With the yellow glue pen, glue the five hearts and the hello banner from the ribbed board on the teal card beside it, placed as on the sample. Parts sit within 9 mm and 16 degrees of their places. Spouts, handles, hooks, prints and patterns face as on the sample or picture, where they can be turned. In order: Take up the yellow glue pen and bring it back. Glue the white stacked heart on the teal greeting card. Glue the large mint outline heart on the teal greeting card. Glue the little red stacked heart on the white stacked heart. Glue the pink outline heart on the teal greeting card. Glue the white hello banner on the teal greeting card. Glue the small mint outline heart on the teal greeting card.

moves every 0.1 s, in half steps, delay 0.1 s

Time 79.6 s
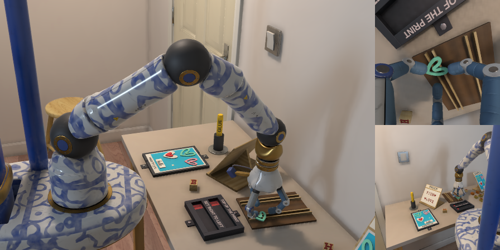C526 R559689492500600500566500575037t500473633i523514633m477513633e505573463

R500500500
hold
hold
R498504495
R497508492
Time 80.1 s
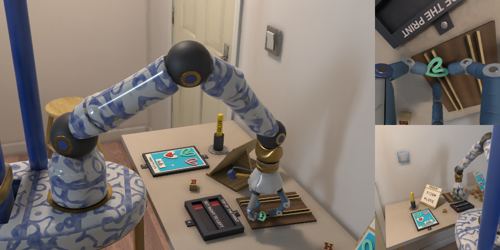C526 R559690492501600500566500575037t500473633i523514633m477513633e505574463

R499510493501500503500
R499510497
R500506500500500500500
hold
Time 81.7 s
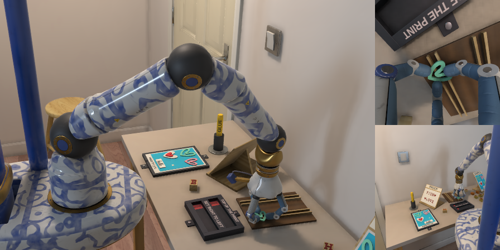C526 R559692491500600500566500575024t500480632i517510632m483510632e506575462

hold
R500492500
R497482501501502498500
R483464508502510496500
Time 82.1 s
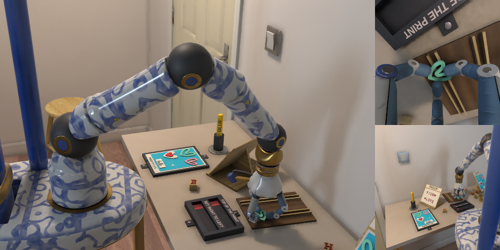C526 R559691491500600500567500575024t500480633i517510633m483510632e506575462

R467454521505522493500
R445458537510538487500
R426470551514550482500
R414482557516558483500
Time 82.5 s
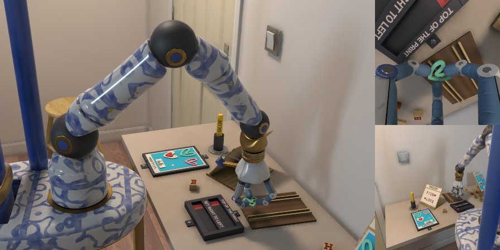C526 R550683497509599505581490558024t500480633i517510633m483510632e497564465

R414492558520560485500
R415498561523560488500
R417500566521560492500
R421500571520560500500
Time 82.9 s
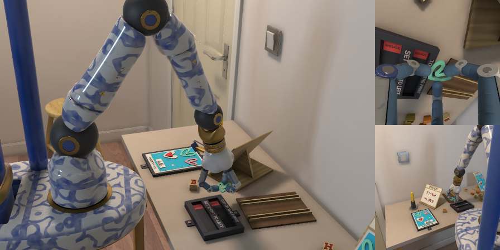C526 R531681511524596512596474515024t500480633i517510633m483510632e482552480

R426500575517560505500
R432500577515558511500
R435500585511558516500
R440500587506558520500
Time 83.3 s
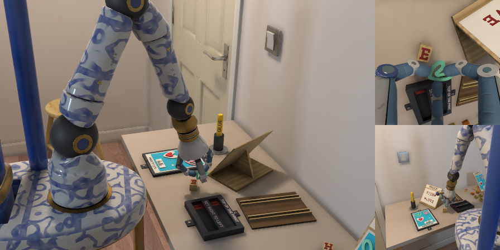C526 R516681527525596513592480468024t500480633i517510633m483510632e469548498

R443500591503558523500
R445504592500558526500e487518555
R448512591497558527500
R455526583496554524500
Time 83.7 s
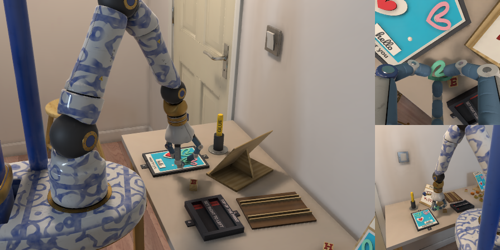C526 R503682547512599505571495430024t500480633i517510633m483510632e463551512

R463538569497546518500
R477538542497528512500
R490532518499512506500t500502499i496499498m502498499
R497520503
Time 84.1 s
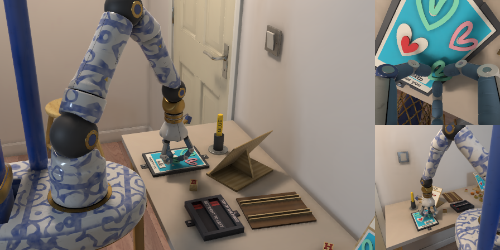C526 R495689559500600500549500413024t500480633i517510633m483510632e464559525

hold
R500500500500500500500
hold
hold
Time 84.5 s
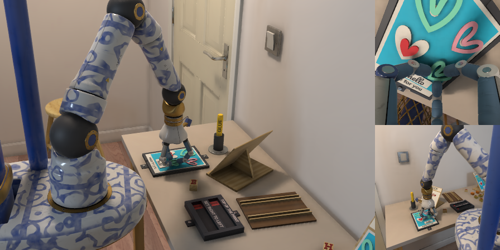C526 R495691560500600500548500412024t500480633i517510633m482509633e465561526

R501502498501498498500
R501506498501496498500
R500510500500496500500
R500508500
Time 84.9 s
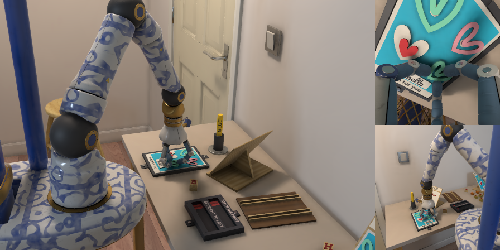C526 R495692560500600500549500413024t500480633i517510633m482509633e465561527

R500504500500498500500
Ri498499499m502499499
Rt500501500i499500500m501500500
Rt500499500i501500500m499500500
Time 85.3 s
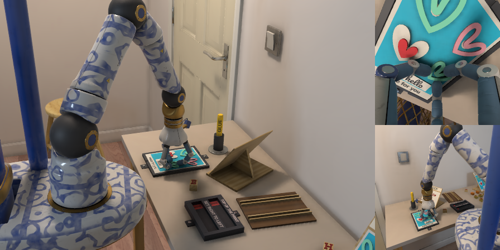C526 R495693560500600500550500414024t500480633i517510633m482509633e466562527

Rt500498500i501501500m499501500
Rt500497500i502501500m498501500
Rt500496500i504502500m496502500
Ri504502500m497502500
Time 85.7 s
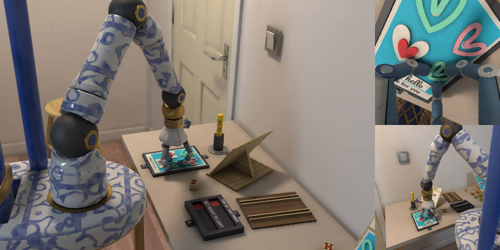C526 R495693560500600500550500414027t500478633i518511633m481510633e466562527

Rm498502500
hold
hold
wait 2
R500488500
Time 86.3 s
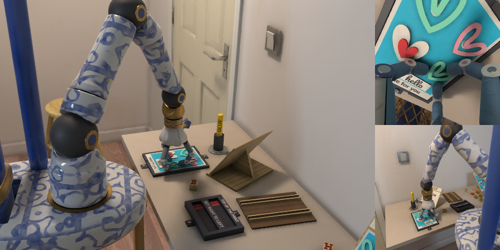C526 R495693560500600500550500414034t500475633i521513633m478512633e466562527

R500474500t500498500i502501500m498501500
R500450500503500497500t500492500i507504500m494504500
R499430497509500495500t500489505i511506507m489507507
R497416497516500489500t500485512i514508513m487508513
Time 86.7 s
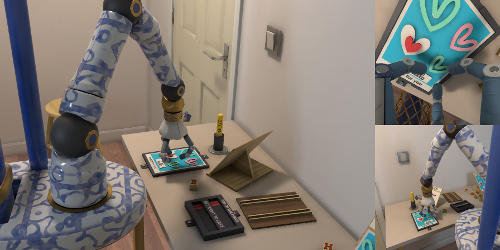C526 R495685560502600502550501414043t500470633i525515633m475514633e463558524

R499412497520500485500
R497418497522500484500
R497430497524500484500t500499502
R499450497518500488500
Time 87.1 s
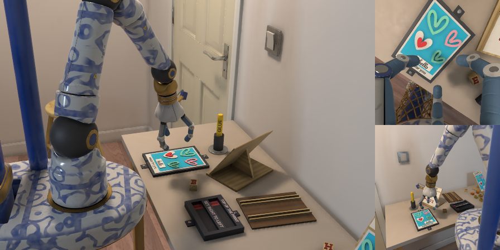C526 R495667559513597518551509414069t500458645i538522646m463522646e453547507

R499468497512500492500
R500486500506500496500t500499501
hold
Rt500499500
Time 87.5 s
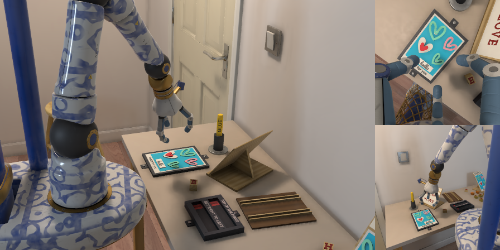C526 R495660559518595526551514415070t500458646i538522646m463522646e449543498

hold
hold
hold
hold
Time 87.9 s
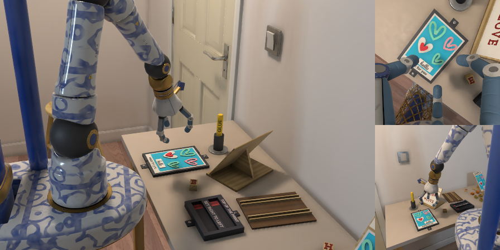C526 R495661559518595526551514415070t500457645i538522646m463522646e449543498

hold
hold
hold
hold
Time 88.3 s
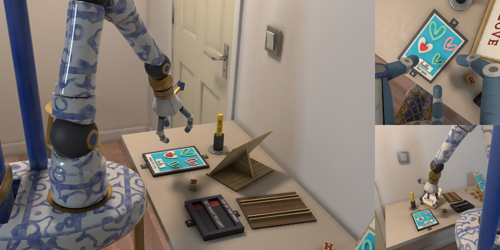C526 R495661559518595526551514415070t500457645i538522646m463522646e449543498

hold
hold
hold
hold
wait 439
done
